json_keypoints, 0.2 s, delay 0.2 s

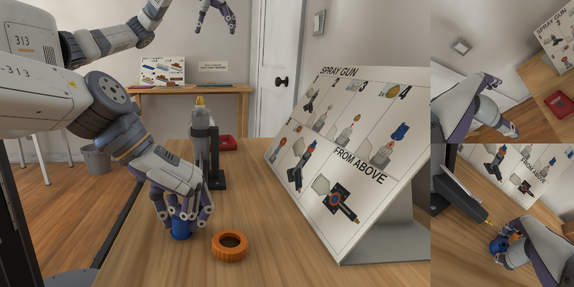R 459 -247 25, 0 0 -100, 100 0 0, 25, tips 15 26 124, 24 65 125, 6 67 125, -10 40 62, -21 39 56. L 537 321 378, 0 0 -100, -100 0 0, 96, tips 15 12 123, 21 -106 124, 4 -106 125, -13 -107 122, -28 -104 102. Camera 505 -605 276, 3 95 -31, 100 -3 -1
{"right": {"points": [458.6, -247.0, 145.4, 436.4, -247.0, 25.4, 480.9, -247.1, 25.4], "thumb": [15.0, 26.5, 123.9], "index": [24.4, 65.4, 125.5], "middle": [6.5, 66.6, 125.3], "ring": [-9.7, 39.9, 61.9], "little": [-20.7, 39.3, 56.0]}, "left": {"points": [537.0, 321.2, 498.1, 478.9, 321.0, 378.1, 594.9, 321.2, 378.0], "thumb": [15.1, 12.0, 123.1], "index": [21.1, -105.6, 124.2], "middle": [4.0, -106.2, 125.3], "ring": [-12.5, -106.9, 121.5], "little": [-28.1, -104.4, 102.2]}}

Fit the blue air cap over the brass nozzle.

{"right": {"points": [459.1, -243.7, 187.1, 444.3, -243.7, 67.1, 473.9, -243.8, 67.1], "thumb": [16.2, 39.5, 120.9], "index": [22.5, 57.9, 123.5], "middle": [6.3, 59.0, 123.0], "ring": [-9.7, 39.9, 58.9], "little": [-20.7, 39.5, 53.1]}, "left": {"points": [536.8, 320.9, 498.3, 478.7, 320.8, 378.3, 594.7, 320.9, 378.2]}}
